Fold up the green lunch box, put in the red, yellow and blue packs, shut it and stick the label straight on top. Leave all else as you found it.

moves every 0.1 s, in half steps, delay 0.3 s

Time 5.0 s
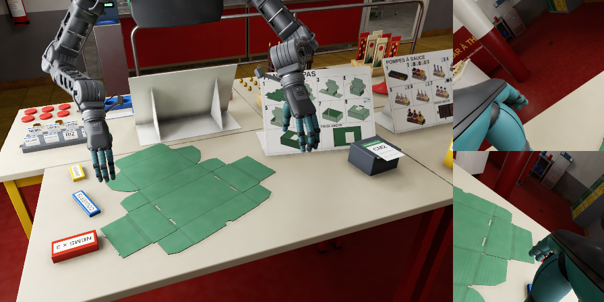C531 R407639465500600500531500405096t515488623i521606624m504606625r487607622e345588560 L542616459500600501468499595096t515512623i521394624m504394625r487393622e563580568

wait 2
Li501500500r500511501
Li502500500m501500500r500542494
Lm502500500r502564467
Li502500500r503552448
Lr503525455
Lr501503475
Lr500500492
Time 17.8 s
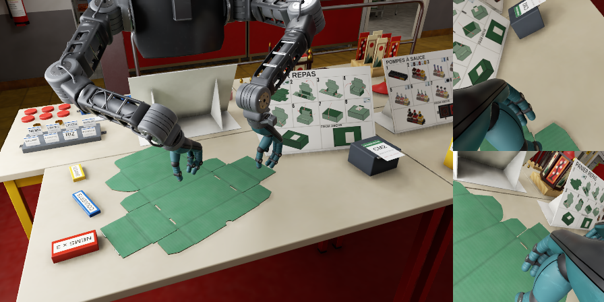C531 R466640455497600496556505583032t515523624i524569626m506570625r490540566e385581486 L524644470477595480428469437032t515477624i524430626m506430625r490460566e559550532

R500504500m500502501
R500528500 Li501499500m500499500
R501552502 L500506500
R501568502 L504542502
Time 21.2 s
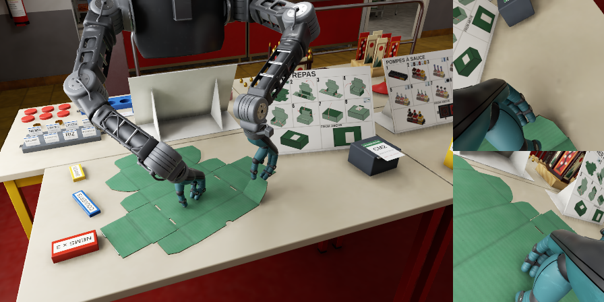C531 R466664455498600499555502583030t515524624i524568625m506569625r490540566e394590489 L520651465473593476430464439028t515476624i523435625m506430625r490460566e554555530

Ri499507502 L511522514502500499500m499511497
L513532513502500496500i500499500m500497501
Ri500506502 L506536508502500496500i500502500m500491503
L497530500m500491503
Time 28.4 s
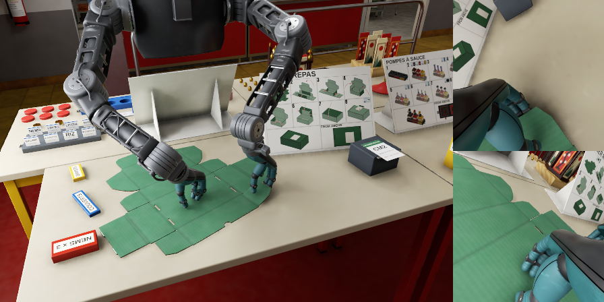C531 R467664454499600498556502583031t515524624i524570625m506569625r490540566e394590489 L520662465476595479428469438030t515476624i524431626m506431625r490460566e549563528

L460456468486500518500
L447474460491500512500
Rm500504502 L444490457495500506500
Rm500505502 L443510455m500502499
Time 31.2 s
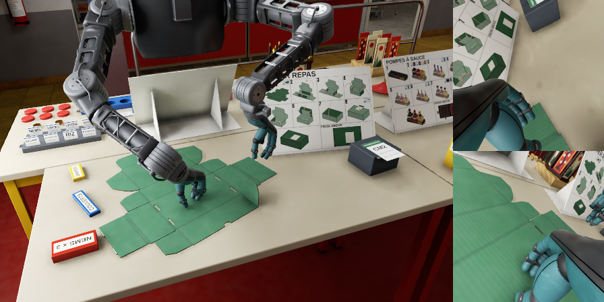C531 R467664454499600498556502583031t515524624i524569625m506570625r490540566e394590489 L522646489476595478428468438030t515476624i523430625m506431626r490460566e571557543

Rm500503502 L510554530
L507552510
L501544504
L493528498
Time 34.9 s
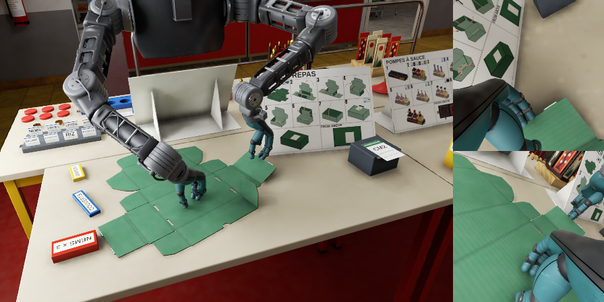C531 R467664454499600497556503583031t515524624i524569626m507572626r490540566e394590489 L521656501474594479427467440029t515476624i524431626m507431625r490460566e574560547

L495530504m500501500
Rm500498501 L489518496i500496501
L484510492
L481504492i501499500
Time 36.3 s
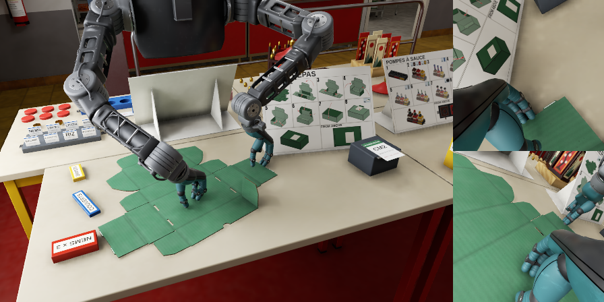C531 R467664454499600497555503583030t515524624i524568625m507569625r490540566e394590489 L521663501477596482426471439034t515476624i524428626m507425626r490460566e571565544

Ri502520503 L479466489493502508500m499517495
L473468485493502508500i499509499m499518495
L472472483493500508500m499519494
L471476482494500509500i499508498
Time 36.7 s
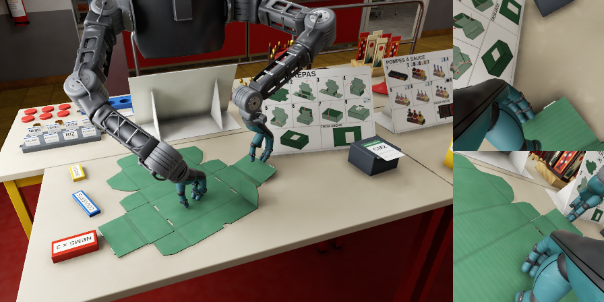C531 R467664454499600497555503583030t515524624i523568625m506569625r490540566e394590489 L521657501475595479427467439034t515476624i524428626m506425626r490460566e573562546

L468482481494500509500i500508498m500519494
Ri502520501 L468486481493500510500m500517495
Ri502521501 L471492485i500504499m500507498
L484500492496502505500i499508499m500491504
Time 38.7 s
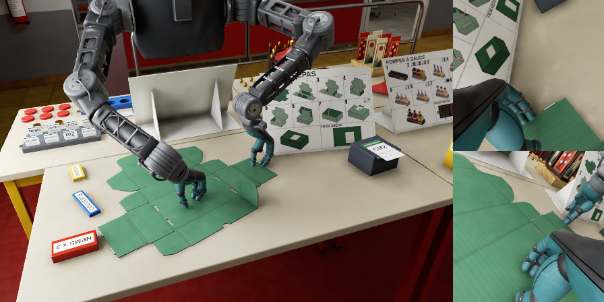C531 R467664454499600498556503583031t515524624i524569625m506570625r490540566e394590489 L522663502477595481426470439032t515476624i523429625m506427626r490460566e572564545

Ri501519502 Li500505500m500510499
Li500506500m500511499
R489534508 L488504497m499512498
R489536508i501520502 L485498494i500507499m499513498
R489538508 L484488492496500505500m499514497
Ri501521503m500499502 L482476493493500508500i500508498m499516496
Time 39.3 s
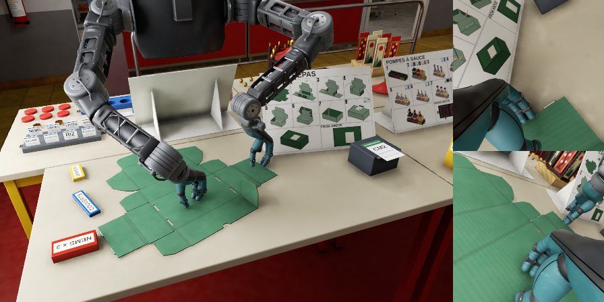C531 R467664454499600497555503583030t515524624i524568624m506569625r490540566e394590489 L521663501478596482426472439034t515476624i524428626m507425626r490460566e571565544

Ri501520503 L481468492490500510500i500510498m499518496
L479466489m499519495
L476468488494500509500i500502500m499522494
Ri501521502 L475470487494500509500i500496500m500524492
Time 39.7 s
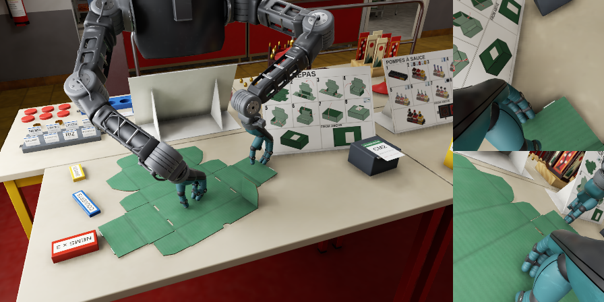C531 R467664454499600498555502583029t515524624i524568625m506568625r490540566e394590489 L521660501477595481427470439035t515476624i524428626m506424627r490460566e571564545

Rm500500501 L472474483493500510500i500495501m499525491
L469478483492500509500m499526491
Ri501522502 L468484481492500509500m499524492
Rm500501501 L468490481493500508500m500522494
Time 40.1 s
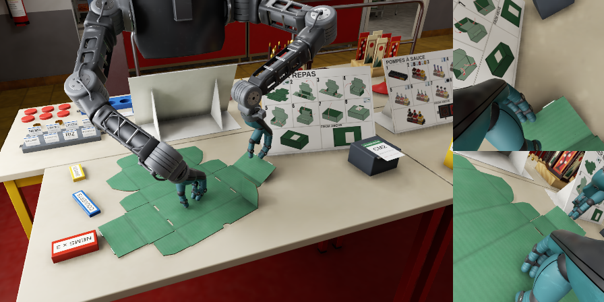C531 R467664454499600498555502583029t515524624i524568625m506568625r490540566e394590489 L519653500474594479428466440032t515476624i524433625m507424627r490460566e573560546

R489540508i501522501 L477496490i500493501m500514496
L500496507i500499500m501489505
Rm500499500 L520508523502500499500m501483506
Ri501517501 L526524528505500494500m500484505
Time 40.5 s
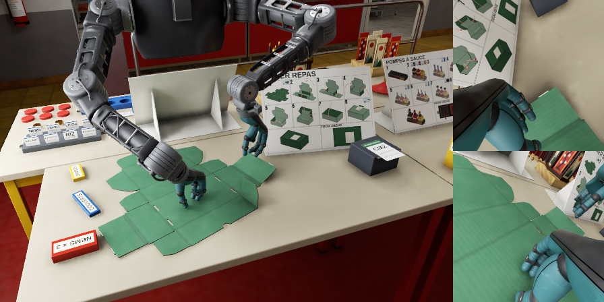C531 R467664453499600498556502583032t515524624i523571626m506570626r490540566e394590489 L514649495470592475429461442021t515476624i524431625m506448619r490460566e573559545

Ri501517501 L526534528507500492500m500492502
L522538526
Ri502516502 L521534524505500496500
Ri502515502 L520524523504500495500
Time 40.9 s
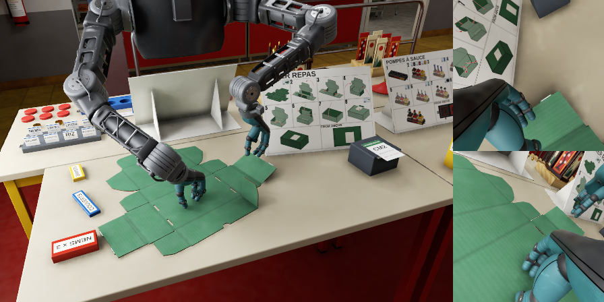C531 R467664453499600498556502583031t515524624i523572625m506569626r490540566e394590489 L517651498472593477428464441029t515476624i524431625m506432624r490460566e574559546

Rm500501500 L516522518504500495500
Ri502515502 L512534516
Ri502514502 L503540510503500498500
L496532505
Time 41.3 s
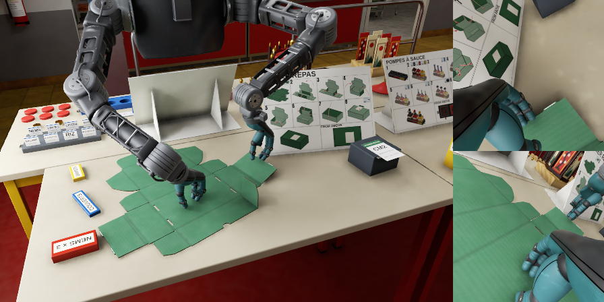C531 R467664453499600498556502583031t515524624i524572626m506569626r490540566e394590489 L522656501475595479427467440030t515476624i524431625m506431625r490460566e574562547

L488518497
Ri501514502 L482508493
L484504495
Ri501513502 L491502502
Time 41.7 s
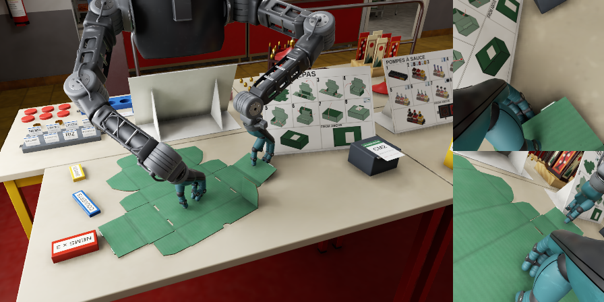C531 R467664453499600498556502583031t515524624i524571626m506569625r490540566e394590489 L522663502476595480427469439030t515476624i524431625m506431625r490460566e573565547

hold
hold
Ri501513502
Ri501512502
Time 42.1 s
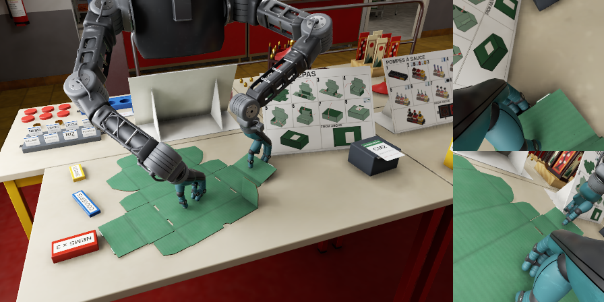C531 R467664453499600498556502583031t515524624i524571626m506569625r490540566e394590489 L520663500476595481427469439030t515476624i524431625m506431625r490460566e571566544

L502502509
L501504512
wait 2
Ri501512502
Li500499500
Ri501511502 L499500508i500498500
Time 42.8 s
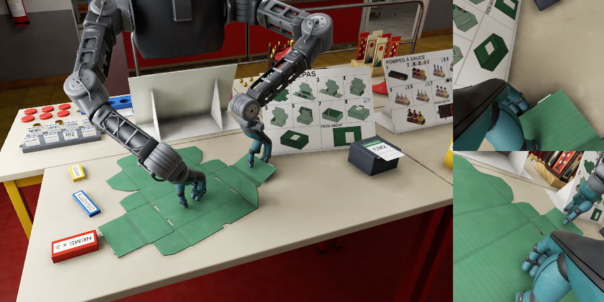C531 R467664454499600498556502583031t515524624i524570626m506569625r490540566e394590489 L520664501476595480427469440029t515476624i524432625m506431625r490460566e571566545

L499486508496500505500
L500468507491500512500
L497450502488500514500i500501500e532466529
L490444497488500514500i500501500
L480444487489500516500
Ri502511502 L475452484489500516500
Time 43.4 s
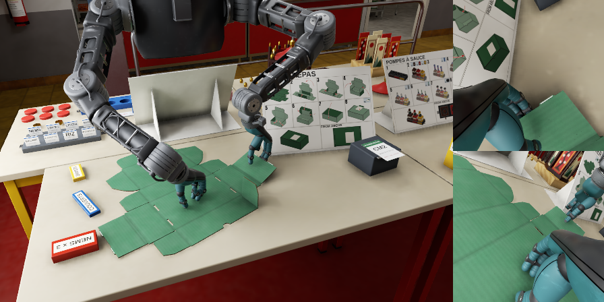C531 R467664454499600498556502583031t515524624i524570626m506569625r490540566e394590489 L520659501472593477428463441030t515476624i524430625m506431625r490460566e573564547

L467458480
L462464476500500500500
L455468471507500492500m500501500
Ri501512502 L453468468510500490500
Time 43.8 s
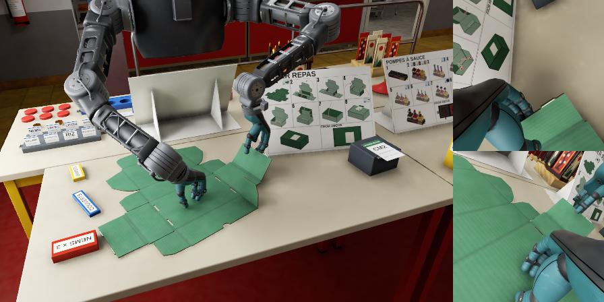C531 R467664454499600498556502583030t515524624i524569625m506569625r490540566e395590489 L515648497463588469433452444030t515476624i524430625m506430625r490460566e578559551

L451468465510500487500
L447468463512500486500m500502500
L441472459512500486500i499501500
Ri501512502 L440476458510500487500i499502500
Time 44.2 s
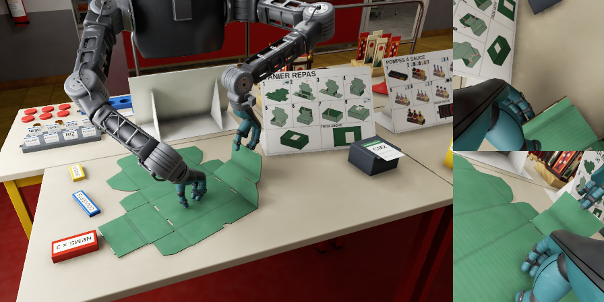C531 R467664454499600498556502583030t515524624i524569625m506569625r490540566e395590489 L507641490467591473430458442031t515476624i524430625m506430625r490460566e571557543

L439486456507500490500i500501500
L442494456507500492500
L445504461505500494500m500502500
L456510468504500495500i500499500
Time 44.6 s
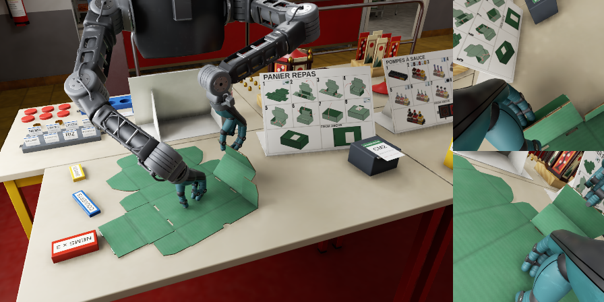C531 R467664454499600498556502583030t515524624i524569625m506569625r490540566e395590489 L496635481476595480427469439030t515476624i523431625m506430626r490460566e556555531

L503510508500500500500m500501500
L561506554496500505500
Ri501510502 L599514583493500508500m500499500
L597524587491500512500
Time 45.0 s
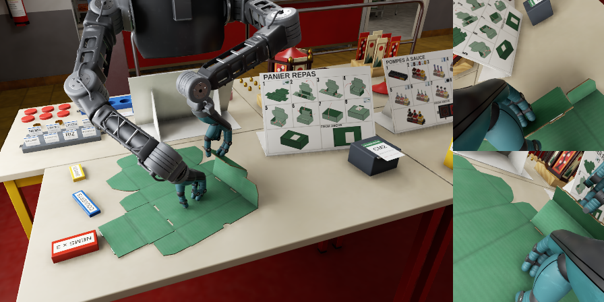C531 R467664454499600498556502583031t515524624i524570625m506570625r490540566e395590489 L486635473480597484426474438029t515476624i524431625m506432625r490460566e540557523

L587518582491500512500m500499500e609486578
L584500577494500509500m500499500e597482582
Ri501511502 L565474569496500505500e575476571
L537456565
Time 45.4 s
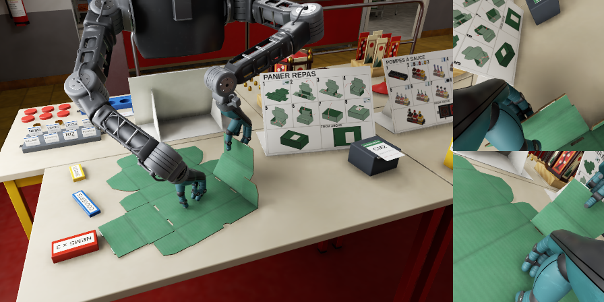C531 R467664454499600498556502583030t515524624i524569625m506569625r490540566e394590489 L504638488474594479427466440030t515476624i524430625m506432625r490460566e560556533

L490464566
L445488570
L419512569
L419526562503500498500
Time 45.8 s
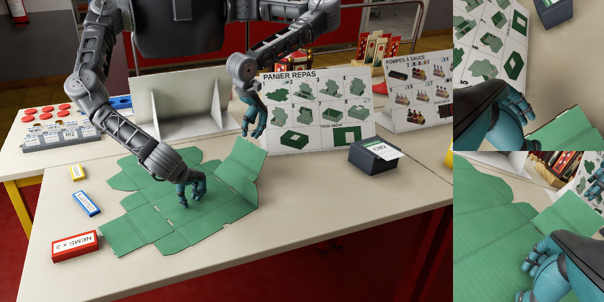C531 R467664454499600498556502583030t515524624i524569625m506569625r490540566e394590489 L515632500471592476429462441030t515476624i524430625m506431625r490460566e576551548

L433546544505500496500
Rm500501501 L442566526505500496500
L456584508505500496500
L466594498506500495500
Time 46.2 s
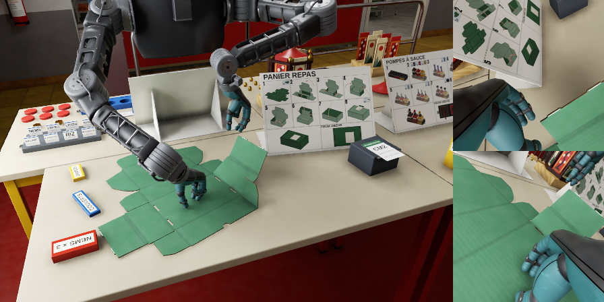C531 R467664454499600498556502583030t515524624i524569625m506569625r490540566e394590489 L500634512472593476428463441030t515476624i524430625m506431625r490460566e572553544

L478588494505500496500e452546474
L485576497503500498500e464536482
L493560500
L495550504
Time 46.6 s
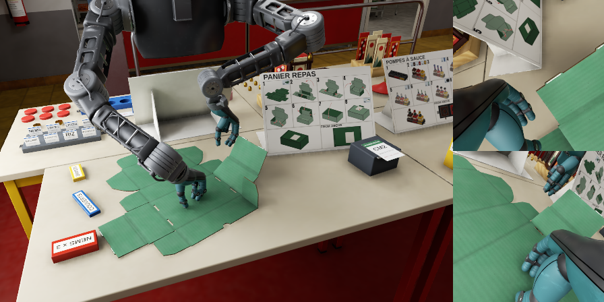C531 R467664454499600498556502583030t515524624i524569625m506569625r490540566e394590489 L492651513475595480427468439030t515476624i524430625m506431625r490460566e562562536

L493532500
L486514495
L483502491
L480502490
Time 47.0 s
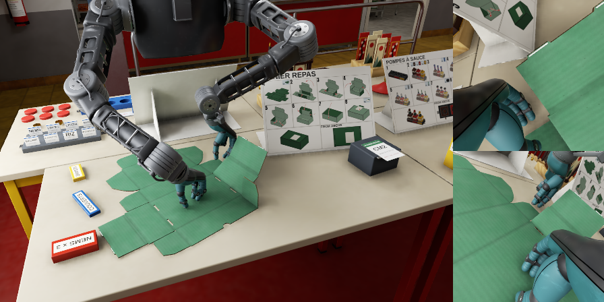C531 R467664454499600498556502583030t515524624i524569625m506569625r490540566e394590489 L490663512476595481427469439030t515476624i524430625m506431625r490460566e556569533

L480504490
Ri501511503m501501501 L480504490
L481504492m500503500
Rm501503501 L485506494498500501500i500503500m500506500
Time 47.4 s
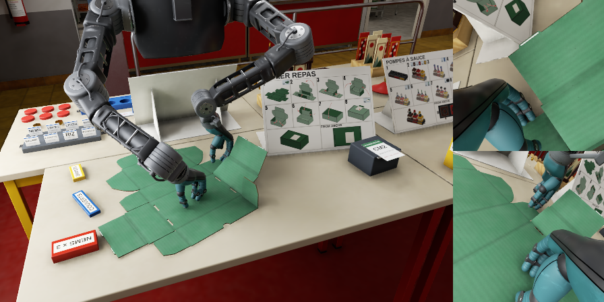C531 R467664454499600498556502583030t515524624i524569625m506569625r490540566e394590489 L487663509476595481427470439031t515476624i524430625m506429625r490460566e553570532

Rm500503501 Li500505500
Ri501514502 Lm500510499
Li500506499m500511499
Ri501515502 L490506497i500506499m499512498
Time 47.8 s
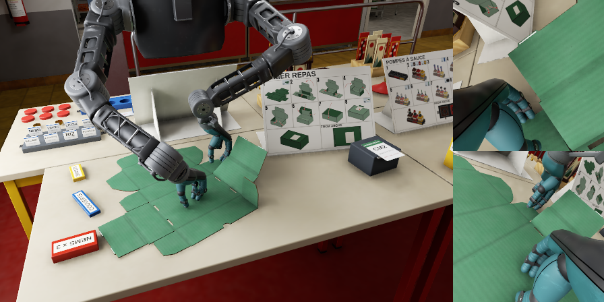C531 R468664454499600498556502583029t515524624i524567626m507569625r490540566e394590489 L486663509478596482426471439035t515476624i524427626m507424626r490460566e550571530

L496500495496502505500i500507499m499513498
L499490496495504506500i499507499m499513498
Ri501515501m499502500 L496478495493504508500m500513497
Ri501516501 L492468493493502508500m500513496
L487464490493500508500i499506498m501513496
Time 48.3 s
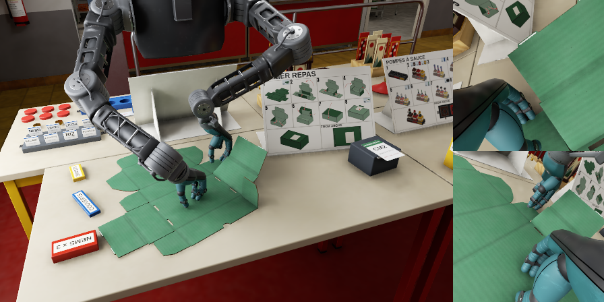C531 R467664454499600498556502583030t515524624i524568626m507570625r490540566e394590489 L487663509477596482426471439033t515476624i524429626m506426627r490460566e551571530

L485464487493500508500m501514496
Ri501514502m500503501 L481466485493500508500
Rt500505499i500504501m500500501r500500499 L479470483493500508500m500514496
Rt501510498i500499501m500497500r500500497 L477476483
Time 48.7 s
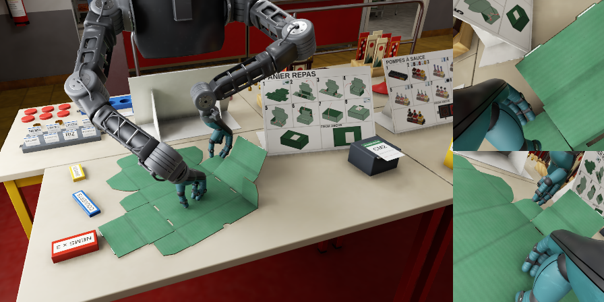C531 R467664454499600498556502583030t515524624i523568624m506570624r490540566e394590489 L486657508474594480426467441031t515476624i524431625m506428626r490460566e554568531

Rt501515497i500496500m500494499 L483490488495500504500
Rt501516496i500495500r500500497 L496510498498500501500i501498501m500507498
Rt500507498i500498500r500500497 L509528508500500497500i501496502m500503499
Rt500498501i500500502m500499501 L513538513502500496500i501493503m500501500
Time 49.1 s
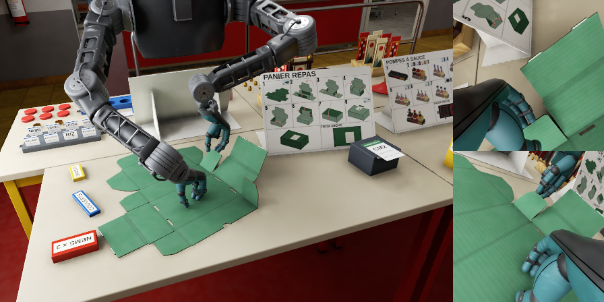C531 R468664455499600498556503583025t515528624i523567624m506568624r490540564e394590489 L483650506471593478427464442024t515476624i523437623m506436623r490460566e555564531

Rt499493502i500503503m500502502r500500497 L515534516502500496500i500496501m500494502
Rt499492502i500504503m500503502r500501497 L518522517503500498500i500497500m500491503
Rt499492502 L515520513503500498500m500492502
Rt500493502m500503502r500501500 L508530511505500496500
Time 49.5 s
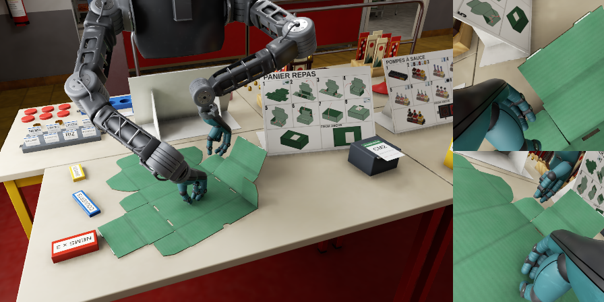C531 R468664455499600498556502583011t516538621i523563622m506564623r490540561e394591490 L485655507473594479426466442024t515476624i524433625m506440623r490460566e554566531

Rt500493502i500504502m500503502r500500502 L503538508
Ri500505502r500500503 L496532501
L489520496
Rt500493501r500500502 L483508491
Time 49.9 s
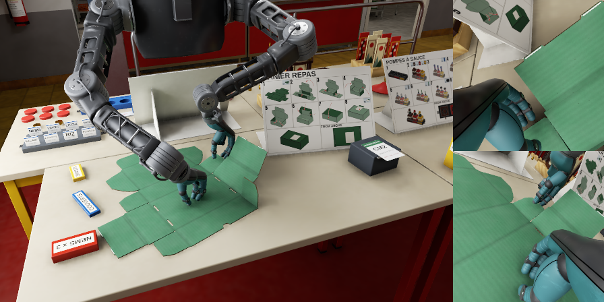C531 R468664455499600498556503583016t515533623i523564623m506565623r490541559e394590490 L489660510475595481426469441029t515476624i524431625m506431625r490460566e555568532

Rm500503501r500499502 L480504490
hold
Rr500500502 L494502499500500500500i500499501
Rt500495501m500503502r500500501
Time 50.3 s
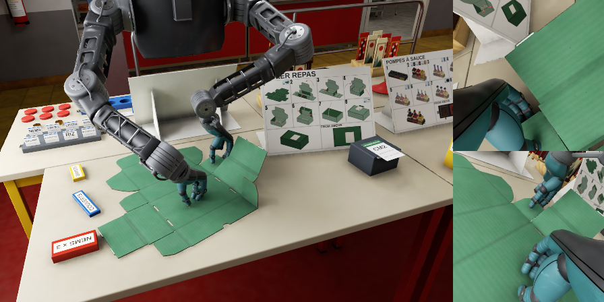C531 R468664455499600497556503583018t515532623i523564623m506565623r490541562e394590490 L487664508476595481426469441029t515476624i524431625m506431625r490460566e552571531

Li500498501
hold
L497500502
L496494501
L496484501497500502500i501498500
L496474501496500505500
